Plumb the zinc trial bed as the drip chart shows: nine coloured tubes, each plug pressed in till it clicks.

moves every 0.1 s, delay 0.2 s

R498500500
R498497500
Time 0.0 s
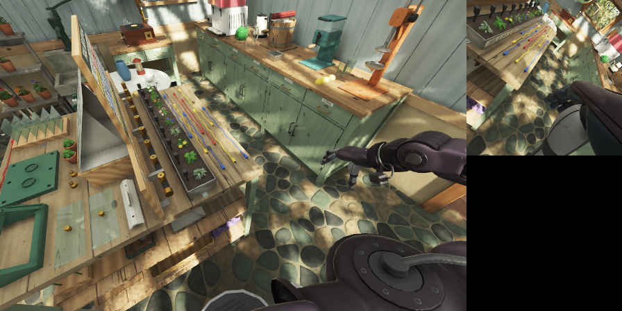C547 R573605328500600500456500590081t513490603i518589604m503590605r489590602l476588586e608536251 E474548

R498490500e500491500
R499481500e500483500
R499475500e500477500
R498476500e500477500
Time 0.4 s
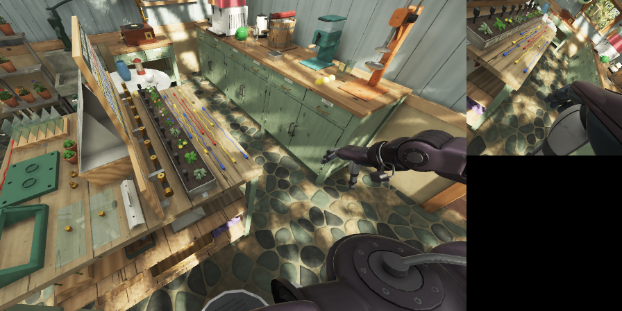C547 R573605328500600500456500590081t513490603i518589604m503590605r489590602l476588586e608537251 E474548

R498480501e500479502
R498489501e501486503
hold
hold
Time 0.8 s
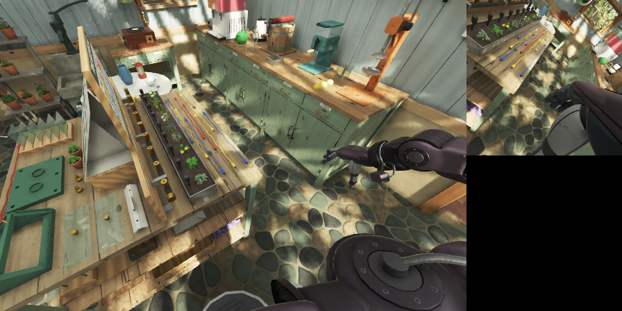C547 R573605328500600500456500590081t513490603i518589604m503590605r489590602l476588586e608537251 E474548

hold
hold
hold
E503500
E517502
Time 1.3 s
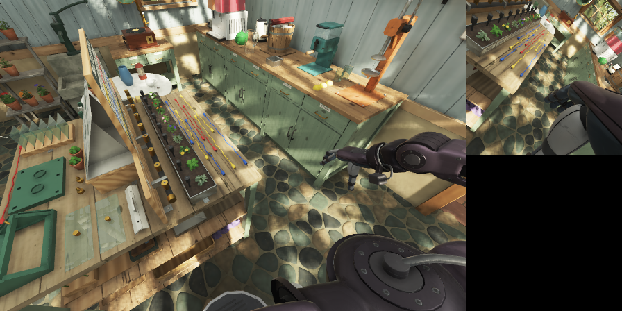C547 R573606328500600500456500590081t513490603i518589604m503590605r489590602l476588586e608537251 E474548

E533504
E539505
E529504
hold
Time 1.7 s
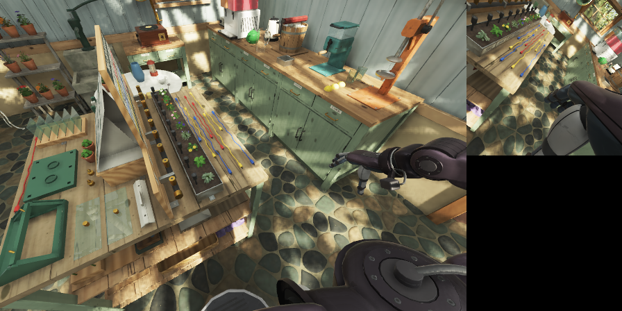C548 R578606324500600500461500592081t513490603i518589604m503590605r489590602l476588586e609537245 E477548

hold
hold
hold
hold
hold
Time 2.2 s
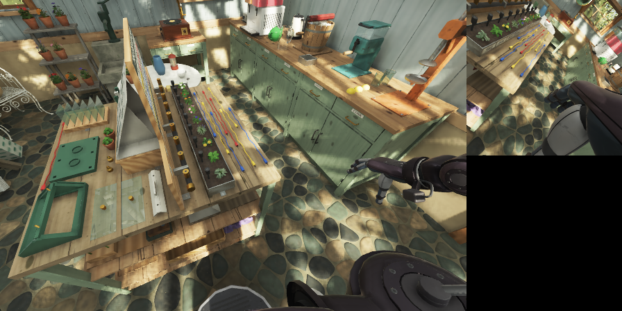C548 R587606316500600500470500595081t513490603i518589604m503590605r489590602l476588586e610536234 E483549

hold
B500496503
B500490507
B500484511
B501478515
B501473519
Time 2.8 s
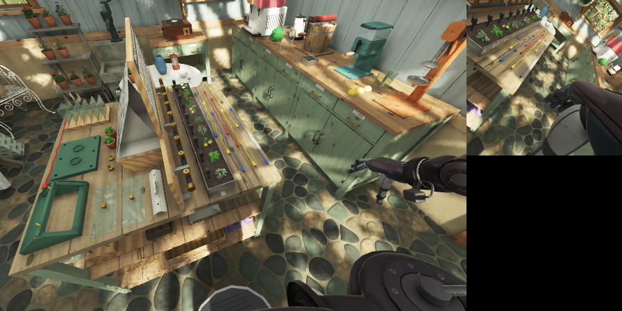C548 R588605316500600500470500595081t513490603i518589604m503590605r489590602l476588586e611536234 E483549

B501467523
B501462527
B502457530
B502453533
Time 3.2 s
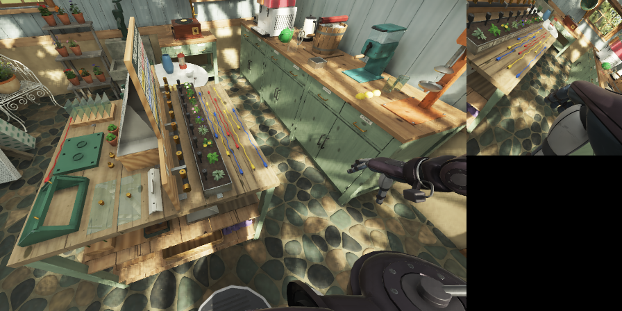C548 R588606316500600500470500595081t513490603i518589604m503590605r489590602l476588586e611536235 E483549

R499500501 B502450535
B503447538
B503443540
B503441541
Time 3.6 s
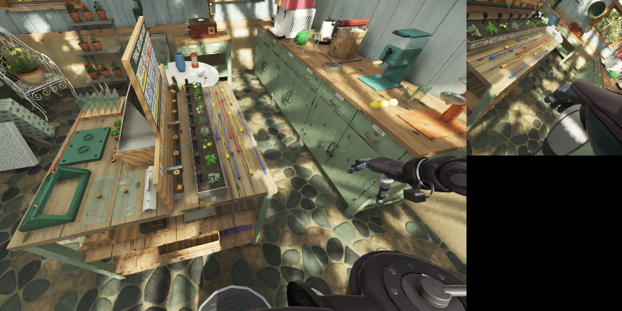C548 R588606316500600500470500595081t513490603i518589604m503590605r489590602l476588586e608536232 E483549

B503440542
B503440542
B503440542
B503440542
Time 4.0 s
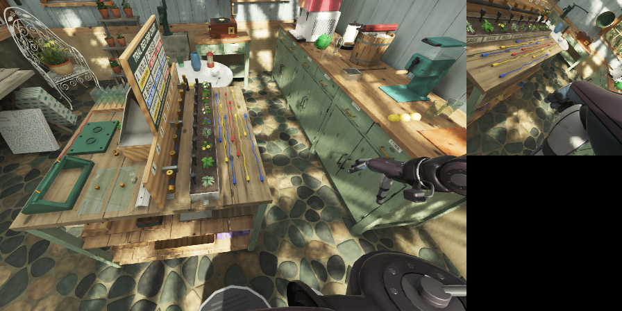C548 R587606316500600500470500595081t513490603i518589604m503590605r489590602l476588586e607536232 E483549

B503442541
B503444540
B503446538
B502449536
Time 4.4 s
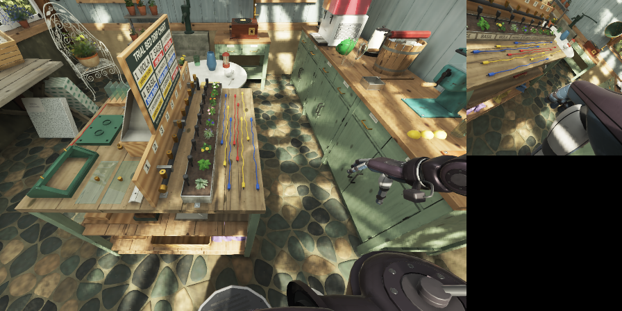C548 R587606316500600500470500595081t513490603i518589604m503590605r489590602l476588586e607536232 E483549

B502453533
B502457531
B502461527
B501466524
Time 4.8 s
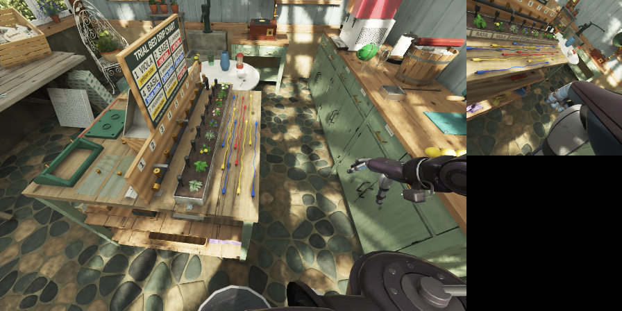C548 R587606316500600500470500595081t513490603i518589604m503590605r489590602l476588586e608536232 E483549

B501472519
B500478516
B500483512
B500490507
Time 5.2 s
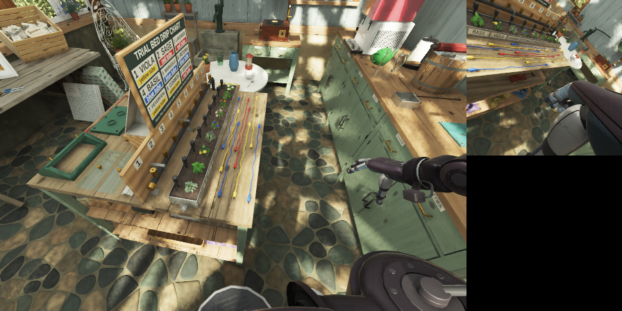C548 R587606316500600500470500595081t513490603i518589604m503590605r489590602l476588586e608536233 E483549

B500495503
B499496504
B497490511
B495482519
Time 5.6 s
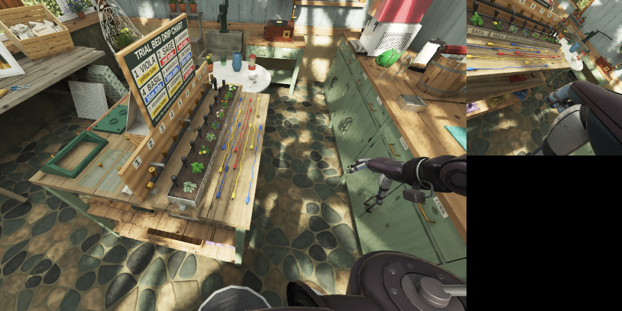C548 R587606316500600500470500595081t513490603i518589604m503590605r489590602l476588586e609536234 E483549

B493473527
B491466534
B489459540
B488454546
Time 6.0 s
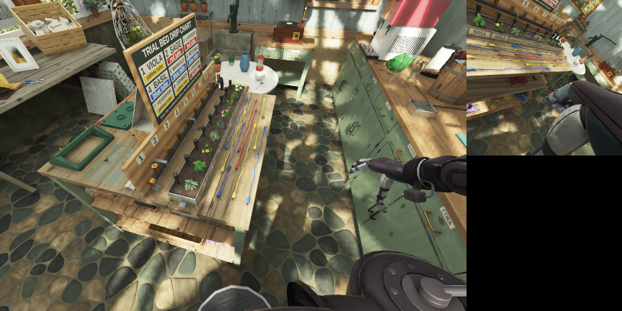C548 R588605316500600500470500595081t513490603i518589604m503590605r489590602l476588586e610536233 E483549

B487450550
B487446554
B487443557
B486442559
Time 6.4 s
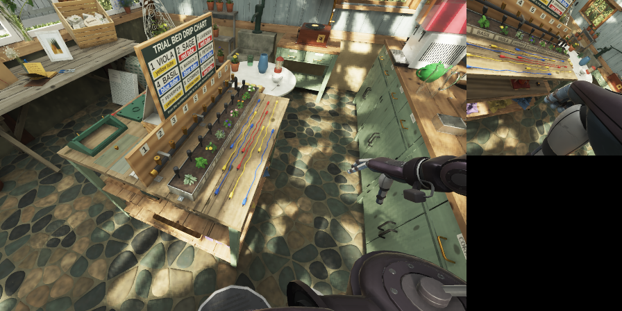C548 R588605316500600500470500595081t513490603i518589604m503590605r489590602l476588586e608536233 E483549

B486442559
B486443558
B487444556
B487448552
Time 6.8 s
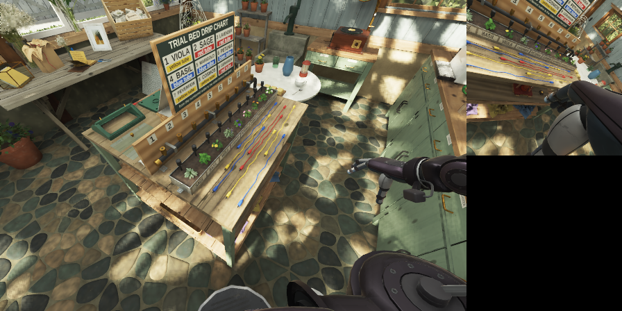C548 R587606316500600500470500595081t513490603i518589604m503590605r489590602l476588586e607536232 E483549

B488452548
B489458543
B491464536
B492470529
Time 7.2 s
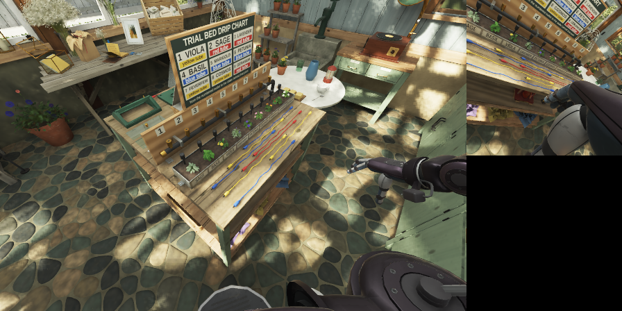C548 R587606316500600500470500595081t513490603i518589604m503590605r489590602l476588586e607536233 E483549

B494477523
B496486515
B498494507
B500495505
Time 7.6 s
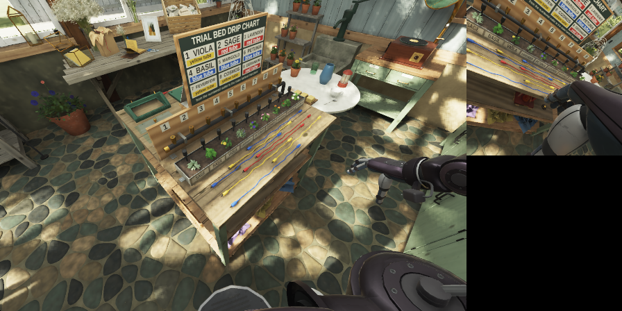C548 R587606316500600500470500595081t513490603i518589604m503590605r489590602l476588586e608536234 E483549

B502490511
B504481522
B506472532
B508464540
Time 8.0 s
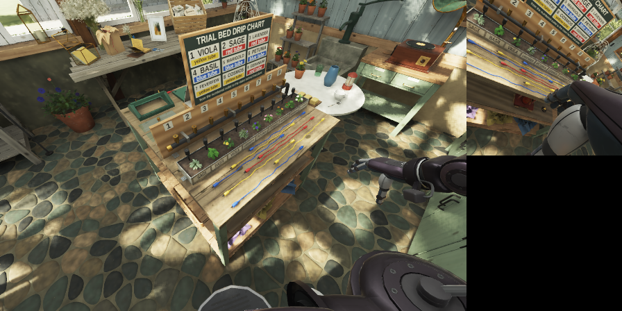C548 R588605316500600500470500595081t513490603i518589604m503590605r489590602l476588586e611536234 E483549

B510458547
B511453553
B512450558
B513446562
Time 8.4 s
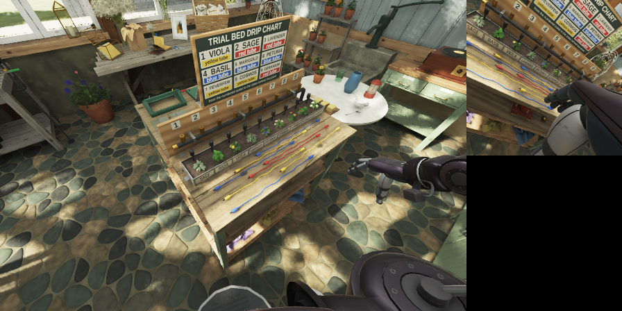C548 R588606316499600500470500595081t513490603i518589604m503590605r489590602l476588586e608536232 E483549

B514444564
B513444564
B513446562
B513448560
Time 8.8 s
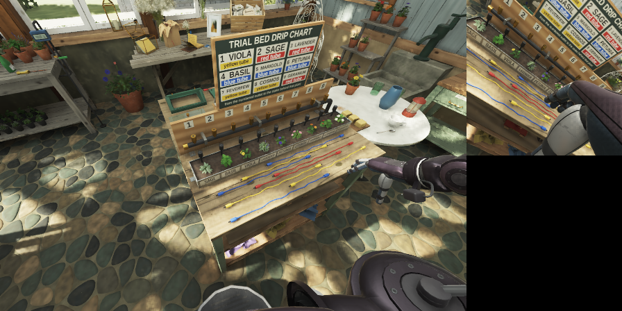C548 R588606316500600500470500595081t513490603i518589604m503590605r489590602l476588586e608536231 E483549

B512451556
B510457549
B508463543
B507469535
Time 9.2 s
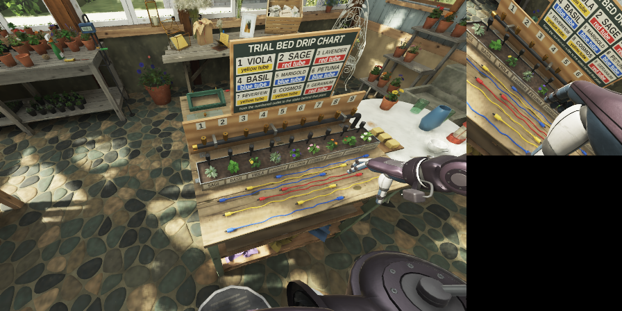C548 R587606316500600500470500595081t513490603i518589604m503590605r489590602l476588586e608536231 E483549

B505477526
B503485516
B501494507
hold
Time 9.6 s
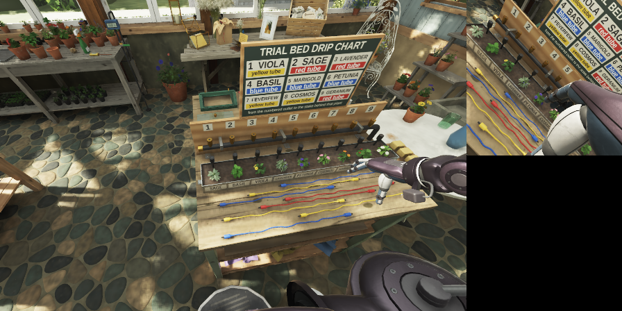C548 R587606316500600500470500595081t513490603i518589604m503590605r489590602l476588586e608536233 E483549

hold
hold
hold
hold
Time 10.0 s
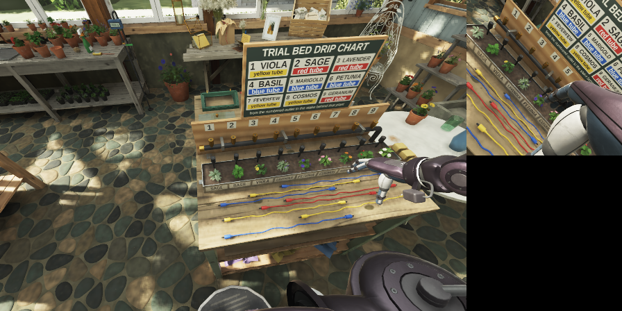C548 R587605316500600500470500595081t513490603i518589604m503590605r489590602l476588586e611536235 E483549

hold
hold
hold
R498500501
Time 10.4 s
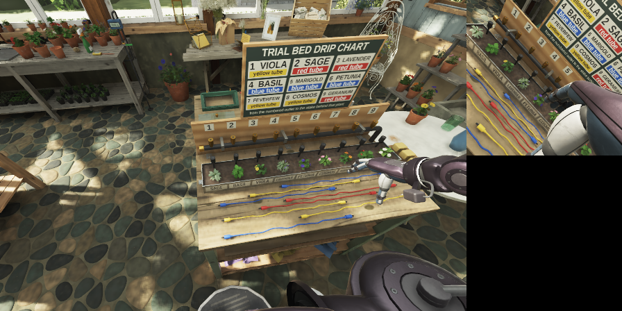C548 R587606316500600500470500595081t513490603i518589604m503590605r489590602l476588586e610536234 E483549

R496501503499498498500
R492502508498495496500
R486504513497491493500e503499525
R480507518496488491500e503499536
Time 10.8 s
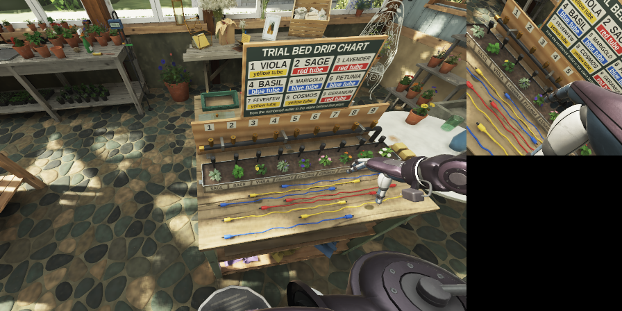C548 R587606316501600499468501595081t513490603i518589604m503590605r489590602l476588586e610536235 E483549

R472511522496486489500e502503546
R465515525496484488500e501510552
R458519527498484489500e498519556
R452522527500485491500e495529556
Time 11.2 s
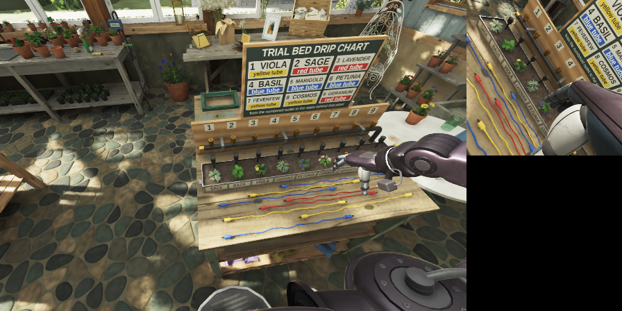C548 R579609323514599495454511588081t513490603i518589604m503590605r489590602l476588586e611536248 E483549

R447525526502487493500e491538553
R443526523504491496500
R443527519506496500500e485559537
R447524515507502504500e482564526
